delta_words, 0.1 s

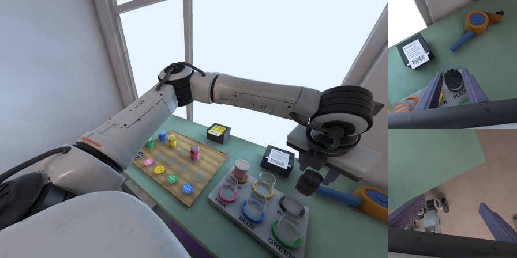R 462 230 -206, 0 100 0, 31 0 -95, 128. L 346 297 250, 48 84 26, 48 0 -87, 45. Base. Camera 503, 0 52 86, 100 0 0

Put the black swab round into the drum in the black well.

R right 0 L right 2 down 8 away 1 tipaway 0 close 3
